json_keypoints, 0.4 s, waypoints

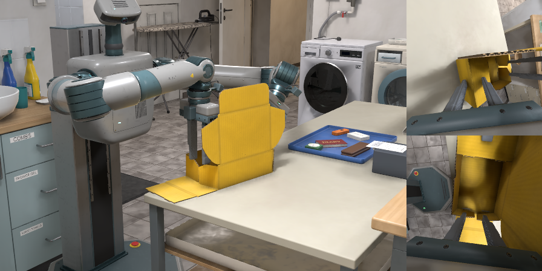R 532 -145 80, 0 0 -100, 97 -25 0, 49. L 588 72 78, -10 -60 -79, -21 -77 61, 45. Base. Camera 1412 -1330 570, -57 78 -28, 81 59 0
{"right": {"points": [531.9, -144.9, 200.2, 498.5, -135.9, 80.2, 565.3, -153.2, 80.2]}, "left": {"points": [599.3, 143.8, 173.2, 580.8, 46.6, 97.8, 594.5, 96.6, 58.2]}, "base": [0.0, 0.0, 0.000]}

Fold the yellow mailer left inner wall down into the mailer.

{"right": {"points": [532.0, -144.1, 191.0, 499.4, -135.9, 70.7, 566.9, -153.2, 71.4]}, "left": {"points": [564.4, 114.1, 167.3, 573.5, 37.5, 69.9, 593.1, 95.1, 47.9]}, "base": [-0.1, 0.0, 0.000]}
